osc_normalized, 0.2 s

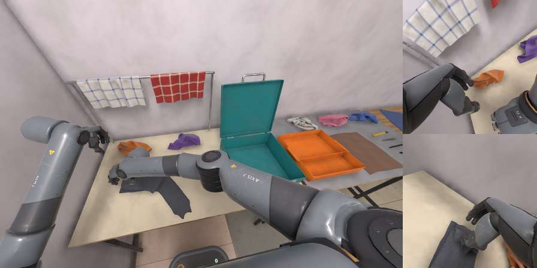R 497 321 43, 2 15 -99, 14 98 15, 38, tips 17 20 123, 26 74 125, 6 74 124, -15 74 121. L 572 341 236, 0 0 -100, -100 -2 0, 40, tips 17 -18 124, 26 -75 125, 6 -75 125, -15 -75 121. Base. Head -10 45. Camera 130 -13 683, 70 -12 -71, -17 -98 0

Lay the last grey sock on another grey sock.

[-0.012, -0.020, 0.058, 0.019, -0.006, -0.034, 0.22, 0.000, 0.000, 0.000, 0.000, 0.000, 0.000, 0.000, 0.000, 0.000, 0.000, 0.000, 0.000, 0.000, 0.000, 0.000, 0.000, 0.000, 0.000, 0.16, 0.000, 0.000, 0.000, 0.000, 0.000, 0.000, 0.000, 0.000, 0.000, 0.000, 0.000, 0.000, 0.000, 0.000, 0.000, 0.000, 0.000]
